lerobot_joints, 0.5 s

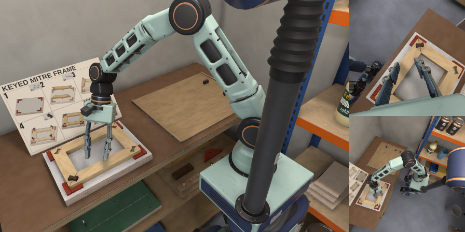R joints -24 32 11 98 26 52 55, 398 377 111, -22 38 -90, 64 75 16, 50. Torso joints 357. Base. Camera -281 518 732, 65 -46 -60, -60 -80 -4
{"j1.pos": -24.1, "j2.pos": 31.8, "j3.pos": 10.9, "j4.pos": 98.5, "j5.pos": 25.8, "j6.pos": 51.5, "j7.pos": 55.1, "grip.pos": 37, "t1.pos": 357.3, "forward.pos": 0.0, "left.pos": 0.0, "turn_left.pos": 0.0}

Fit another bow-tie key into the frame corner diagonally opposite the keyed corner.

{"j1.pos": -7.6, "j2.pos": 20.3, "j3.pos": 12.9, "j4.pos": 117.8, "j5.pos": 30.7, "j6.pos": 43.2, "j7.pos": 26.8, "grip.pos": 39, "t1.pos": 357.2, "forward.pos": 0.0, "left.pos": 0.1, "turn_left.pos": 0.0}
